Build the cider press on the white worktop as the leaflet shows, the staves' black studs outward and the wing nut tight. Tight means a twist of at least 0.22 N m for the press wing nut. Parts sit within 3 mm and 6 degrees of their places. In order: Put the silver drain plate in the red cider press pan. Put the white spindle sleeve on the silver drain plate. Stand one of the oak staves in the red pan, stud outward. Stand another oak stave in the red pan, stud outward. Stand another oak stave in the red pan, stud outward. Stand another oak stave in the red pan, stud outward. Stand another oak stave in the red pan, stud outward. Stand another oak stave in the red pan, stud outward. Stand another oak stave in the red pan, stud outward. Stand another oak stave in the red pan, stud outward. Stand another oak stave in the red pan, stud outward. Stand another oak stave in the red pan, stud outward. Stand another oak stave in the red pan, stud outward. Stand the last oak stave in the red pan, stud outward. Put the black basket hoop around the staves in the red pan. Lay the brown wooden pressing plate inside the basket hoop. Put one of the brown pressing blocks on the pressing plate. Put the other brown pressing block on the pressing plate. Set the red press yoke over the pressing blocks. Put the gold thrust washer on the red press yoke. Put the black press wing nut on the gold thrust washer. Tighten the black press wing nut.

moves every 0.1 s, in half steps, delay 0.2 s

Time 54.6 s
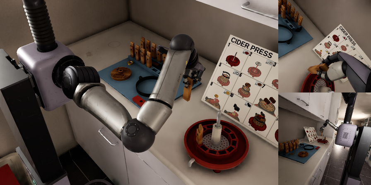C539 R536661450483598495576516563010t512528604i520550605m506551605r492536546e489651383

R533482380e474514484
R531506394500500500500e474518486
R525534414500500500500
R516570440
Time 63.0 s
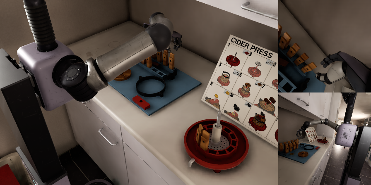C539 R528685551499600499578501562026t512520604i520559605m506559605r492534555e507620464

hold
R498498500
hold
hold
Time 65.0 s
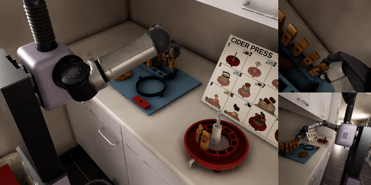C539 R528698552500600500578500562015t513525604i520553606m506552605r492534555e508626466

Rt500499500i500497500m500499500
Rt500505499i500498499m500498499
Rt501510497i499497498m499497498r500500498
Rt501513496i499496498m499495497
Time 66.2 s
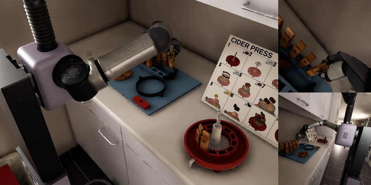C539 R528691550500600500577500563010t513527605i520550605m505549606r492534551e509622462

R519458380502488502500t501511496r500501498e519486364
R519460374502486502500
R519462374502486502500
R519464374500486502500
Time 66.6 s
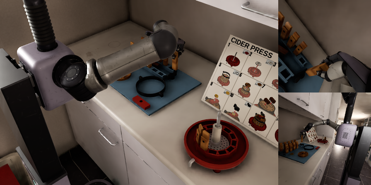C539 R532683532500600502573499568010t513527604i520550605m505549606r492535549e512618439

R519464374500486502500r500501499
R521464374500486502500
R521464374500486502500e463554368
R521464374500486502500
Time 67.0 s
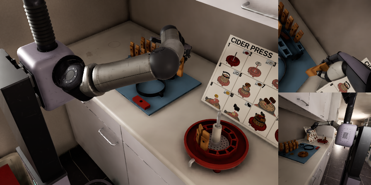C539 R535677510499600503567499574010t513527604i520549605m505549606r492536548e509621414

R521464374500486502500
R521464374500484502500
R521464374500484502500
R523464374500486502500
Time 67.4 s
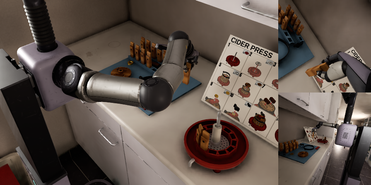C539 R539671487498600504560499580010t513527604i520549605m505549606r492536547e500633394

R523464374500486502500
R523464374500486502500
R523464372500486502500
R523464372500486502500
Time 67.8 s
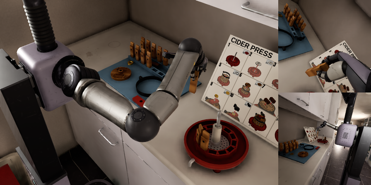C539 R543665465496600505553498585010t513527604i520549605m505549606r492536547e492646385

R523464372500486502500
R523466374500486502500
R523474372500486502500
R523488374500486502500
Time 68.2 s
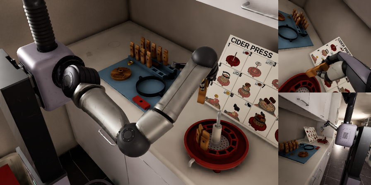C539 R547658442495600505546497589010t513527604i520549605m505549606r492536547e488652382

R519512386500486502500
R517538404498488502500
R512572432
R508598458498496500500
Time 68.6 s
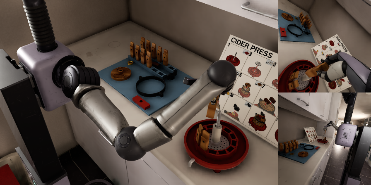C539 R551658421494600506538497592010t513527604i520549605m505549606r492536547e486654381

R502606482
R500600492
R498582500
R498564502
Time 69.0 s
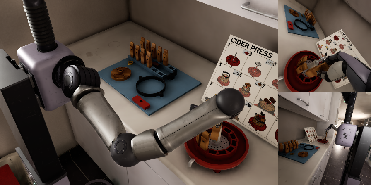C539 R552675414493600505535498593010t513527604i520549605m505549606r492536547e481660380

R498536502
R500514502
R500502502
hold
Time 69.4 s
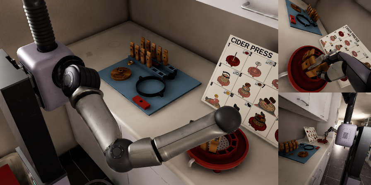C539 R552685413493600505535498594010t513527604i520549605m505549606r492536547e479662379

hold
hold
Rt500511497m499493497
R500498504
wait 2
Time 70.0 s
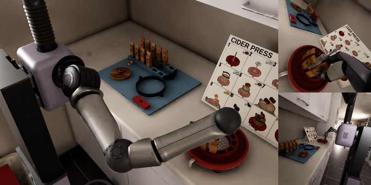C539 R553685413493600505535498593010t513527604i520549605m505549606r492536547e479662379

hold
R498500502502496502500
R498502504502494502500
hold
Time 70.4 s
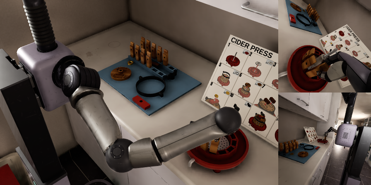C539 R553685414493600505534497594010t512527604i519549605m505549606r492536547e480662379

R500502502500498502500
R500504502
R500504502
R502504502
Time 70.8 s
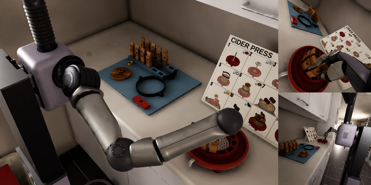C539 R553686414492599506533497594010t512527604i519549605m505549606r492536547e480661380

hold
R502502502
R500502502500500498500
R494504504498500494500
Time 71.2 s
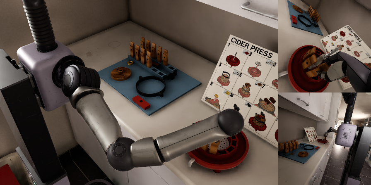C539 R553687414491599506533498594010t512527604i519549605m505549606r492536547e481661380

R490504504496500488500
R490504504
R492502504498500494500
hold
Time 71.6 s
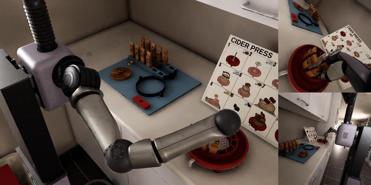C539 R552688414497600504533497594010t512527604i519549605m505549606r492536547e478663379

R500498502
R500498502
hold
R496506504498500498500
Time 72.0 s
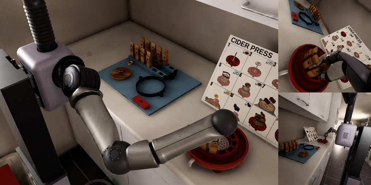C539 R552688414497600504533497594010t512527604i519549605m505549606r492536547e478664379

R494514504498500494500
R494522502e490518502
R496522502t500509498i500496499m500495498
R500516502t500503499i500499499m500498499
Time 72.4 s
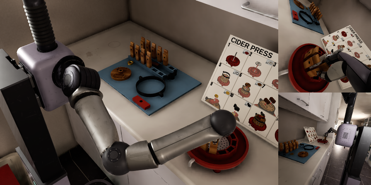C539 R551690414499600503533497594010t512527604i519549605m505549606r492536547e476665379

R500510502t500499500i500501500m500501500
R500504502t500498500i500502500m500502500
Rt500497500i500504500m500504500
Rt500496500i500505500m500505500
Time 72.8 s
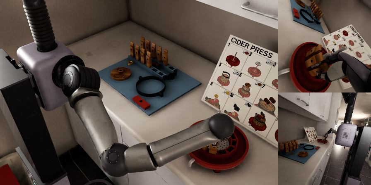C539 R552692414500600503533497594013t512525605i520550605m505550606r492536547e476666379

Rt500494500i500507500m500508500r500499504
Rt500497500r500498505
Rr500498506
R498494502r500499504
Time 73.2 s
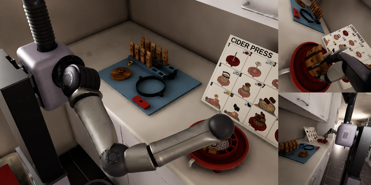C539 R552693414500600503533497594025t512520605i520557605m505557606r492535550e476666379

R498476502r500500503
R498450504r500500502
R498416508
R494394518
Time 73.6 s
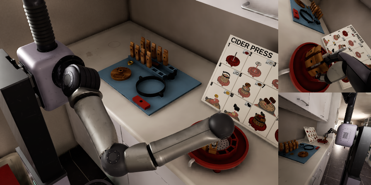C539 R552689414500600503533497594026t512520605i520558605m505559606r492534554e476665379

R488390534498504500500e526472504
R480404554498506500500
R469436582500510500500
R463466604500512500500
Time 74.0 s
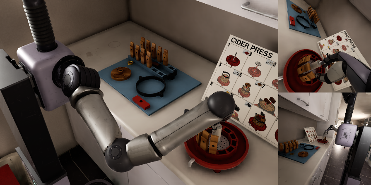C539 R550671419500600502534498594026t512520605i520558605m505559606r492534555e480661379

R457492622500514500500
R453504628500514500500
R451510632500514500500
R451514632500514500500
